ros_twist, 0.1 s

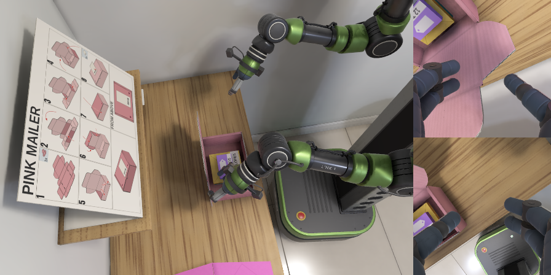R 496 -170 1048, 35 -6 -94, -42 -90 -10, 49, tips 0 -34 145, 12 33 147, -12 33 146. L 573 182 1051, 46 -17 -87, 57 81 15, 50, tips 0 34 145, 12 -33 147, -12 -33 146. Base. Camera 570 461 1966, 3 -43 -90, -100 4 -5

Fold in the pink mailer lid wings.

right_twist: {linear: {x: 0.008, y: 0.000, z: -0.005}, angular: {x: -0.42, y: -0.07, z: 0.57}}
right_gripper: {position: 0.050}
right_thumb: {thumb_x: 0.000, thumb_y: 0.000, thumb_z: 0.000}
right_index: {index_x: 0.000, index_y: 0.000, index_z: 0.000}
right_middle: {middle_x: 0.000, middle_y: 0.000, middle_z: 0.000}
left_twist: {linear: {x: 0.049, y: -0.002, z: -0.002}, angular: {x: 0.31, y: -0.19, z: -0.16}}
left_gripper: {position: 0.050}
left_thumb: {thumb_x: 0.000, thumb_y: 0.000, thumb_z: 0.000}
left_index: {index_x: 0.000, index_y: 0.000, index_z: 0.000}
left_middle: {middle_x: 0.000, middle_y: 0.000, middle_z: 0.000}
cmd_vel: {linear: {x: 0.000, y: 0.000}, angular: {z: 0.00}}
